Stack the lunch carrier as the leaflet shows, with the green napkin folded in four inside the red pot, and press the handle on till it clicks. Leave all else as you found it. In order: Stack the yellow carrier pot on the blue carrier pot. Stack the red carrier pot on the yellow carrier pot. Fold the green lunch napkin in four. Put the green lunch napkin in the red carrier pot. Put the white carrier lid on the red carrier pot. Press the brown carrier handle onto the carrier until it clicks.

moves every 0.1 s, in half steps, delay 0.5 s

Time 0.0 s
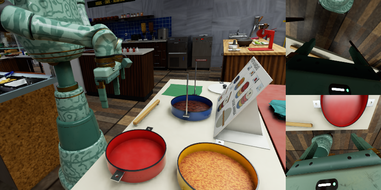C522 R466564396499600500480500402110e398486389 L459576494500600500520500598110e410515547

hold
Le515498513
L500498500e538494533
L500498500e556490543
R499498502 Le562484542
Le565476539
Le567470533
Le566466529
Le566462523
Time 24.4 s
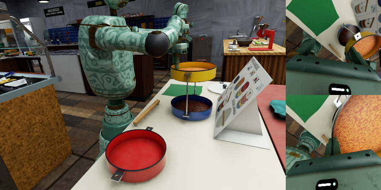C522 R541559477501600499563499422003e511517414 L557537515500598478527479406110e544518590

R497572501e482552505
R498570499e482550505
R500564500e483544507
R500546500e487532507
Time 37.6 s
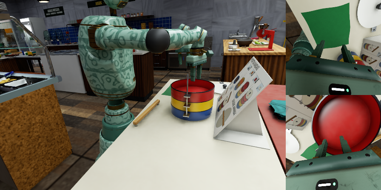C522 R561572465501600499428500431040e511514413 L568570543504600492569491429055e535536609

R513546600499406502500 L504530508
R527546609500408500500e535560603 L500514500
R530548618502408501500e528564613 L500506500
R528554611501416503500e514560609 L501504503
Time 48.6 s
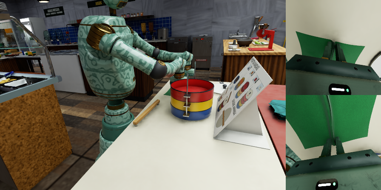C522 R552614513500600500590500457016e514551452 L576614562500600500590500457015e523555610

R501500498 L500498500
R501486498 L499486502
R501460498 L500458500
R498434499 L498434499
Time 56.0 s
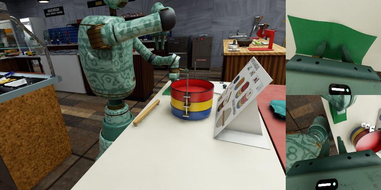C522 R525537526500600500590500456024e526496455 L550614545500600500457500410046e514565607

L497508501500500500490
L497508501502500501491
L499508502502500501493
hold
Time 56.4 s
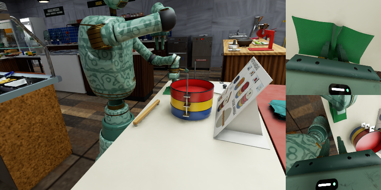C522 R525537526500600500590500456024e526496455 L550614545499600500457500410027e514566606

hold
hold
L499498502
L497482501
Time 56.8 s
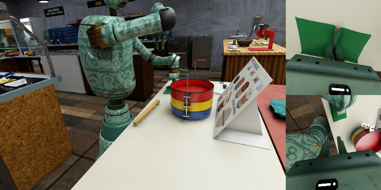C522 R525537526500600500590500456024e526496455 L550614544500600500457500410008e514566606

L497454501500500500495
L497426501
L500408500
L500398500
L497394503
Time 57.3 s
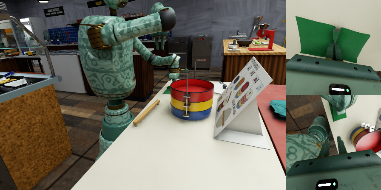C522 R525537526500600500590500456024e526496455 L550613545499600500457500410003e514566606

L491394510
L484396518e533420527
L477398526499500502500e523420534
L473400533e515416540
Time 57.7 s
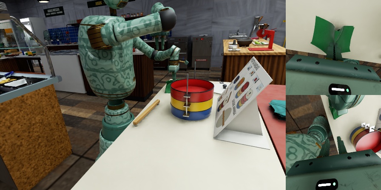C522 R525537526500600500590500456024e526496455 L550597545500600500457500410002e520558609

L469404539
L467404538e498402546
L467406538
L470414535
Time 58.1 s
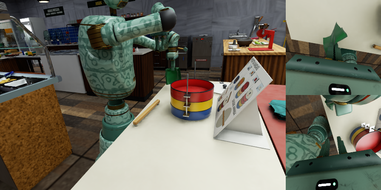C522 R525537526500600500590500456024e526496455 L548575547500600500457500410002e529542614

L473426532e482424532
L483448522500500500500e484446524
L490470512e490470513
L494484506
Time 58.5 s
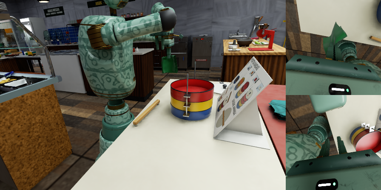C522 R525537526500600500590500456024e526496455 L542554555500600500457500410002e531523623

L497490503
hold
hold
hold
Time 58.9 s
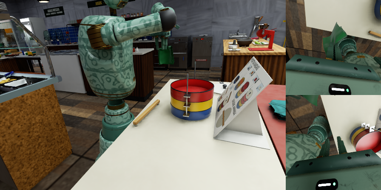C522 R525537526500600500590500456024e526496455 L537541561500600499457499410002e527508629

hold
hold
hold
hold
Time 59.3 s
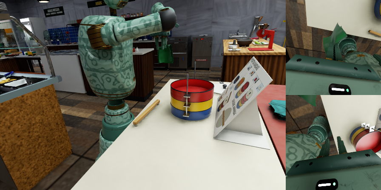C522 R525537526500600500590500456024e526496455 L537539562500600499457500410002e527506630

B500500498
B500501491
B501502482
B501503473
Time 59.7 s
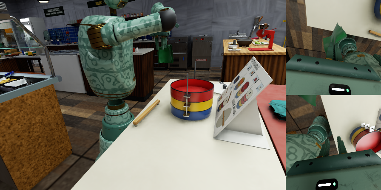C522 R525537526500600500590500456024e526496455 L537539562500600500457500410002e527506630

B501504464
B501505455
B502506448
B502507441
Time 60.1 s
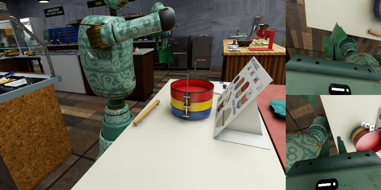C522 R525537525500600500589500455024e525496455 L538539560500600499455500410002e528506629

B502508434
B502509428
B503509424
B503509422
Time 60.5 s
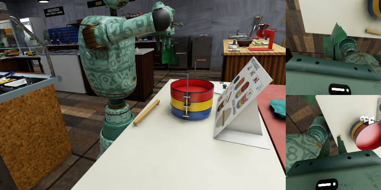C522 R525537517500600500583500445024e518496448 L542539550500600499445500416002e539506621

B503509419
B503510418
B503510419
B503509420
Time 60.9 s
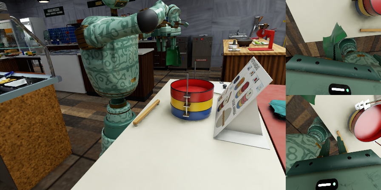C522 R524537503500600500570500429024e504496438 L548539533500600500430500429002e558506604

B503509422
B503509426
B502508431
B502507436
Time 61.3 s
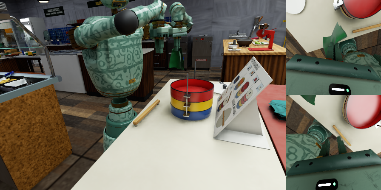C522 R519537488500600500551500414024e484496429 L549539511500600500415500448002e577506577

B502507442
B502506450
B502505458
B501504467
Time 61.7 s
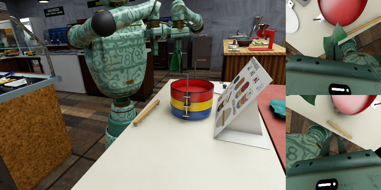C522 R511537475500600500530500405024e463496425 L546539490500600500405500469002e588506548

B500503476
B500502485
hold
hold
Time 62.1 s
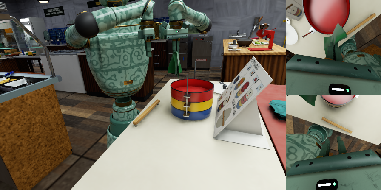C522 R504537466500600500514500401024e447496426 L540539476500600500401500485002e591506525

hold
hold
hold
hold
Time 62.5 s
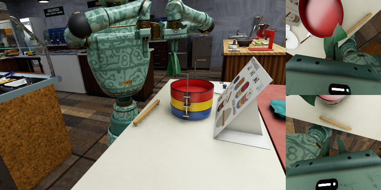C522 R501537464500600500508500400024e440496427 L538539471500600500400500492002e592506515

hold
hold
hold
hold
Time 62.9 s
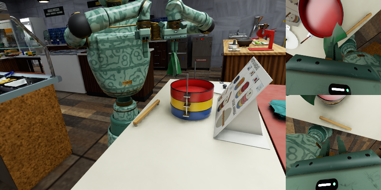C522 R501537464500600500508500400024e440496427 L538539471500600500400500491002e592506515

hold
hold
hold
hold
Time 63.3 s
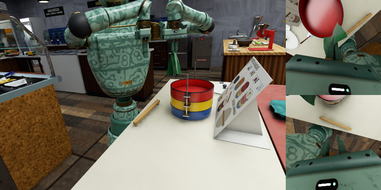C522 R501537464500600500508500400024e440496427 L538539471500600500400500491002e592506515

hold
hold
hold
hold
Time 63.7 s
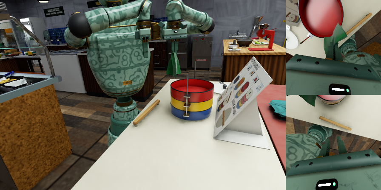C522 R501537464500600500508500400024e440496427 L538539471500600500400500491002e592506515

L503498490
L507500477e495494490
L516502457e494492486
L522508442
L522532444501500498500
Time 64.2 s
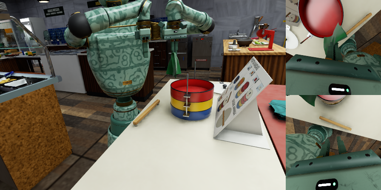C522 R501537464500600500508500400024e440496427 L538539471500600500400500491002e592506515

L516558455
L508574475
L506578494
L516572503
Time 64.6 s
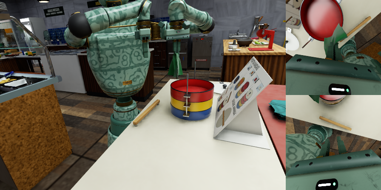C522 R501537464500600500508500400024e440496427 L540540464500600500400500491002e591505513

L528560505
L528542505
L520524504
L510510503
